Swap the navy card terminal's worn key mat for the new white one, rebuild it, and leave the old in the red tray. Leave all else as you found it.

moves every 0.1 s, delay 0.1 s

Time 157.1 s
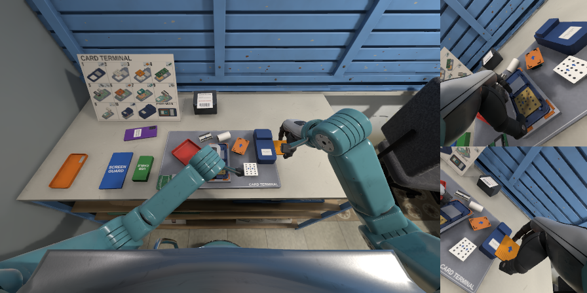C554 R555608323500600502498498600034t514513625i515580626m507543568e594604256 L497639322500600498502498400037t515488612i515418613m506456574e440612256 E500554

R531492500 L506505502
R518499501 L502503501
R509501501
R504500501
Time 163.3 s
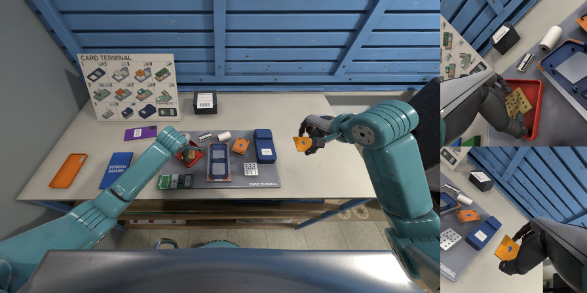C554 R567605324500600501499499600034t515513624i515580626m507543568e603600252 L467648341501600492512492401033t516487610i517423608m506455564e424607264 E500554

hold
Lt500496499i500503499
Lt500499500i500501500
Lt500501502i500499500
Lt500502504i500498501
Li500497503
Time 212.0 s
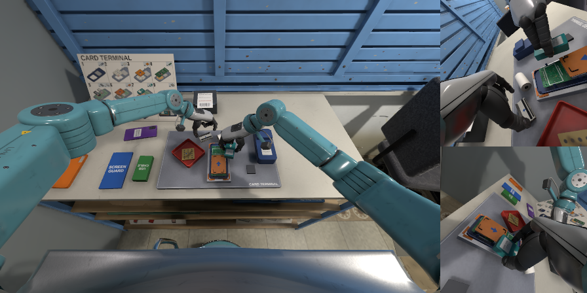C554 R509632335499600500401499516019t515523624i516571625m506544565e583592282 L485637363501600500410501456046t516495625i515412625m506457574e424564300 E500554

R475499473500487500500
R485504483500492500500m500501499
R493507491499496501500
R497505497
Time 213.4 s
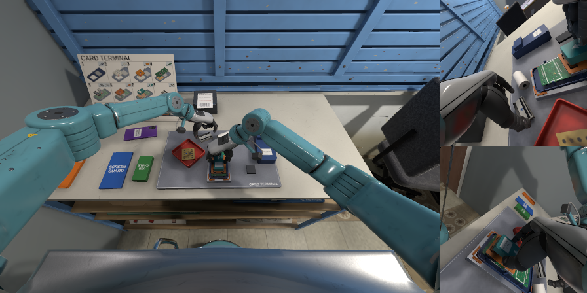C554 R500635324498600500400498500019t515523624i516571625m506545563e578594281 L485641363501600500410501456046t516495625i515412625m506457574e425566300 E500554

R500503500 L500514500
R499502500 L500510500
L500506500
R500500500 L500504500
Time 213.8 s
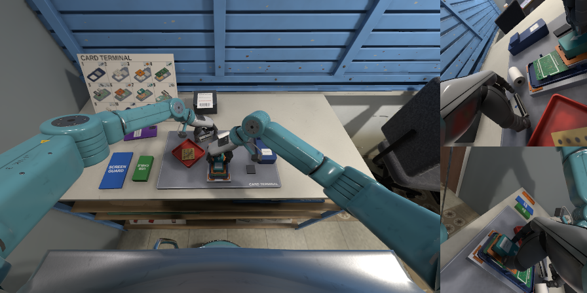C554 R500636324498600500400498501019t516523624i516570625m506545563e578595280 L485647363501600500410501456046t516495625i515412625m506457574e428570299 E500554

L500502500
hold
hold
Lt499500500
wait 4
Rt500507499i500493499 Lt500498500i500504500
Rt500502500i500498500 Lt500492500i500510500
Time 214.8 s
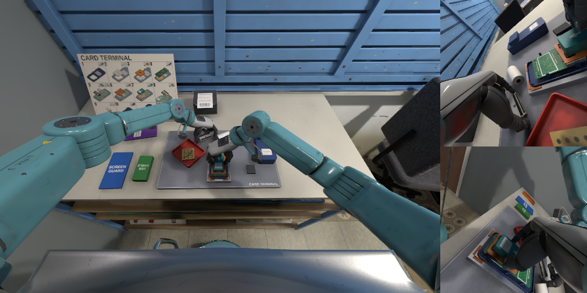C554 R500636324498600500400498501019t516523624i516570625m506545563e578595280 L485647363501600500410501456046t515495625i515412625m506457574e429571299 E500554

Rt500499500i500501500 Lt500489500i500511500
Rt500499500 Li500505500
Rt500498500i500502500 Lt500501500
Rt500498500i500502500 Lt500496500i500506500m501500499
Rt500494500i500506500m500499502 Lt501492499i501512499m501500497
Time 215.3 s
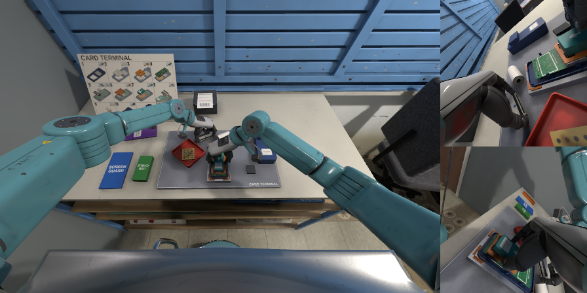C554 R500636324498600500400498501022t516521624i515572625m506545563e578595281 L485647363501600500410501456037t515489625i515419625m506457574e429571299 E500554

Rt500491500i500509500m500499506 Lt501488499i501513499
Rm500498507 Lt501486498i501514498m500500497
Rm500499507 Lt501485499m500500497
Rm500500505 Li501514498m500500497
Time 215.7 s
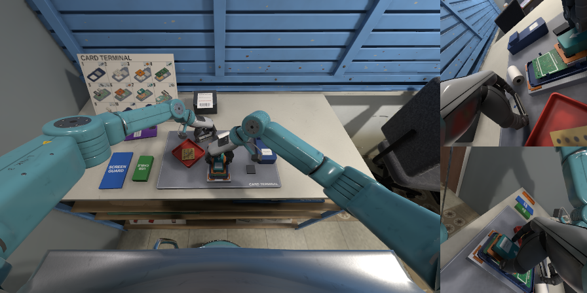C554 R500636324498600500400498501033t515514624i515581625m506543568e578595281 L485647363501600500410501456036t515489624i515422625m507457571e429571299 E500554

Rm500501504 Lm500500497
R500498500
R502490501 Lm500500497
R508482504 L500498500
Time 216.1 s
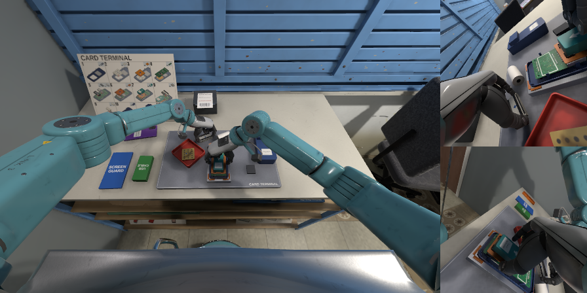C554 R500636324498600500400498501036t515512624i515582625m506544574e578595281 L485647363501600500410501456035t515489624i515422625m506457567e429571299 E500554

R522483511 L500491500500501500500t500486499m500500497e495491502
R536488518 L502481497500502500500e490485504
R543494522 L507472489500506500500e484480504
R545498522500499499500 L512469479500511500500m500499499e483479503
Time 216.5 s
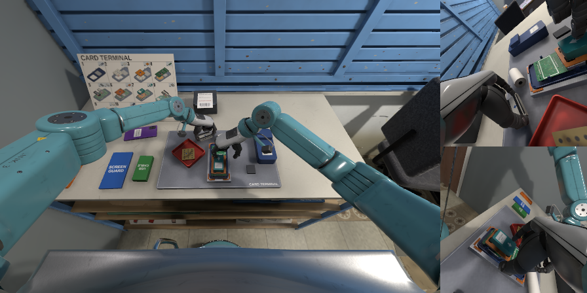C554 R508630329498600500400498501036t515512624i515582625m506544574e583591282 L486643362501600500409501457035t515489624i515422625m507457564e427567299 E500554

R545500522 L516477471500515500500e487486501
R545500523 L520488466500518500500e494494500
R545500523 L522494465500520500500e499499500
R545502522 L520498466499519500500e502501501
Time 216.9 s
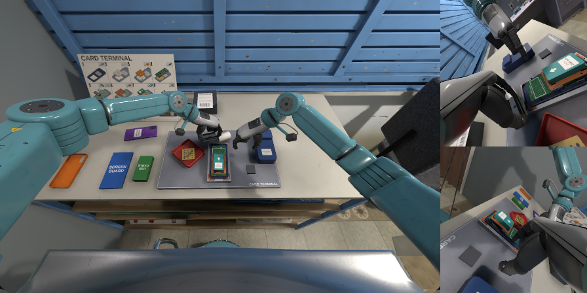C554 R527629338498600500400498500036t515512624i515582625m506544574e591587282 L492634351501600501403501477036t515489624i515422625m506456563e421562300 E500554

R544505521500499499500 L516503473499515500500
R539510519 L511507482499510500500
R525514513 L506506491
R512517506
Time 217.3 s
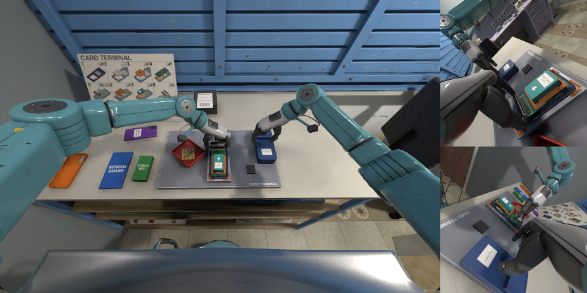C554 R546631347498600500400498499036t515512624i515582625m506544574e593583284 L499635340501600500400501499036t515489624i515422625m506456563e422562300 E500554

R504510502
hold
R500501500
hold
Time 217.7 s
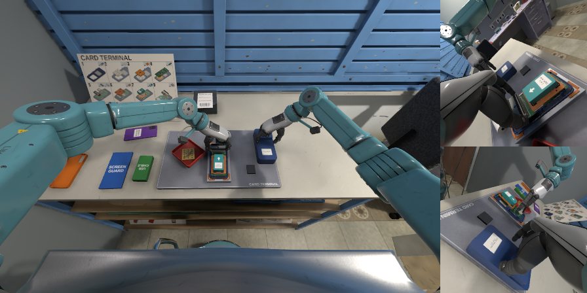C554 R549635349499600500400499499036t515512624i515582625m506544574e592583285 L500635339501600500400501500036t515489624i515422625m506456563e423563300 E500554

hold
Rt500499500i500502500m500500501
Rt500493501i501508501m499501514
Rt500485501i503516501m498512535
Rt500480500i505517500m498542547
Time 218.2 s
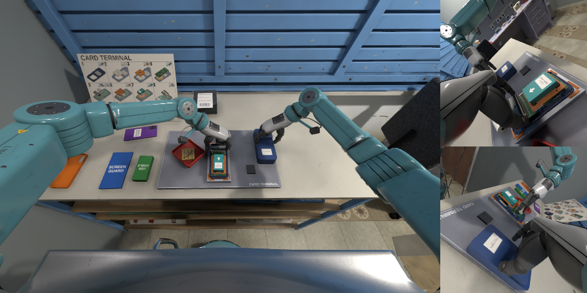C554 R549636349499600500400499499039t515510624i515585626m506543578e592583285 L500635339501600500400501500036t515489624i515422625m506456563e423563300 E500554

Rt500483498i505515497m499554535
Ri503508498m500545516
Rm500527502
Rm500513500
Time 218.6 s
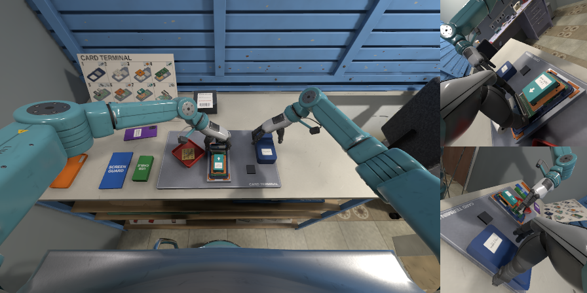C554 R549636349499600500400499499094t515489623i521602625m504593626e592583285 L500635339501600500400501499036t515489624i515422625m506456563e423563300 E500554

Ri500499500m500502499
Rt500505502i500496501m500496500 L501500500
L501501500
Rm500498500 L501504500
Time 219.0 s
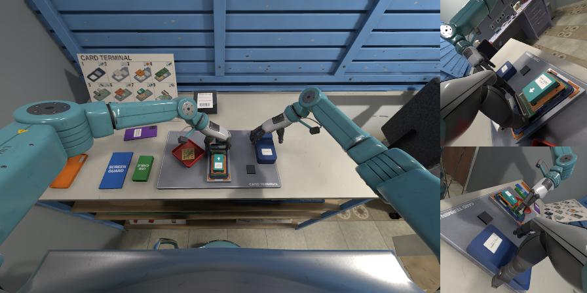C554 R549636349499600500400499499096t515488623i521600626m504602625e592583285 L500635339501600500400501499036t515489624i515422625m506456563e423563300 E500554

Rt500503501m500499500 L501506500501499500500
Rt500506502i500501500m500497500 L501507500
Rt499500500i500505499m499500500 L500507499500500500500
Rt500504501i500504499m500499500 L500505500
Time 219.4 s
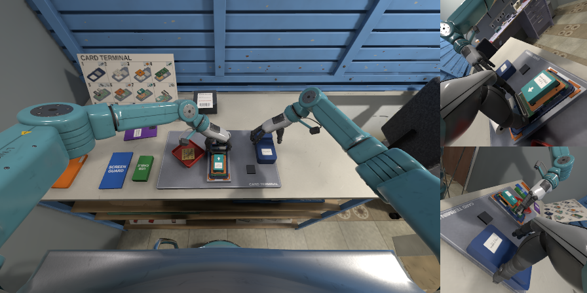C554 R549636349499600500400499499089t516494625i521596627m504600625e592583285 L500638339501600501400501499036t515489624i515422625m506456563e423564300 E500554

Rt500508501i500499500m500498500
Rt500512502i500495501m500496500
hold
Rt500492498i500504499m500503500
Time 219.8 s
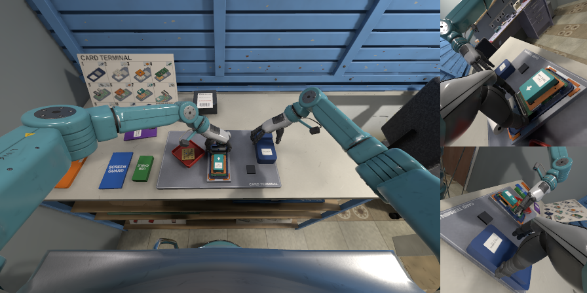C554 R549636349499600500400499499079t515503626i521597627m504597625e592583285 L500639339501600500400501499036t515489624i515422625m506456563e424565300 E500554

Rt500488497 Lt501481498i502518497m500499500
Lt502471494i503528493
Rt500495499 L500501500t502468494i504531492
L499504499t502467493
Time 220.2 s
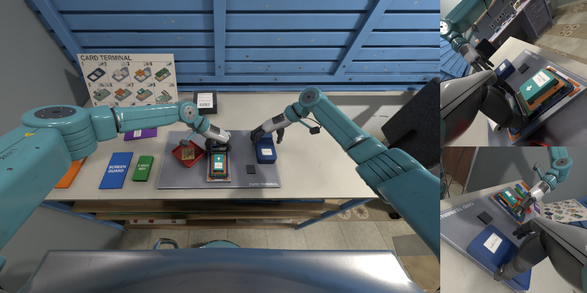C554 R549636349499600500400499499090t515495624i521600626m504600625e592583285 L500639339501600500400501499036t515489624i515422625m506455563e424565300 E500554

L499507499t502469494
L498510498t502471495i502529493
L497513498t502473495i502527493
R500500501 Lt502474496i502526494
